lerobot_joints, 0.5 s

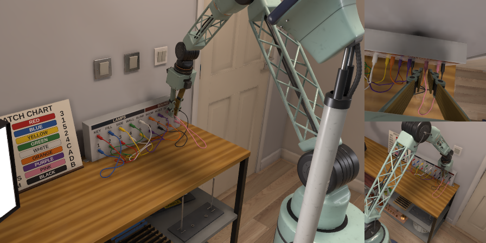R joints 10 35 101 4 31 -13, 869 -136 135, 24 -1 -97, -1 -100 0, 18. Torso joints 31. Camera -284 1011 849, 62 -66 -43, -71 -70 4
{"j1.pos": 10.0, "j2.pos": 34.8, "j3.pos": 100.5, "j4.pos": 4.0, "j5.pos": 31.1, "j6.pos": -12.7, "grip.pos": 10, "t1.pos": 30.5}

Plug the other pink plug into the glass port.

{"j1.pos": 10.1, "j2.pos": 34.4, "j3.pos": 101.3, "j4.pos": 4.1, "j5.pos": 31.2, "j6.pos": -12.9, "grip.pos": 5, "t1.pos": 30.5}
